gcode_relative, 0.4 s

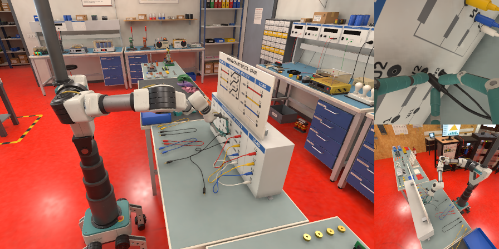R 777 -103 971, 59 -2 -81, -81 3 -59, 15, tips 0 -20 200, 11 4 197, -10 4 197. Base. Camera 270 -1081 1619, 24 85 -48, 96 -28 -1

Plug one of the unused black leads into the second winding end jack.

G91 G1 X2.5 Y0.3 Z-0.2 A-0.4 B0.3 C0.1 S0.9
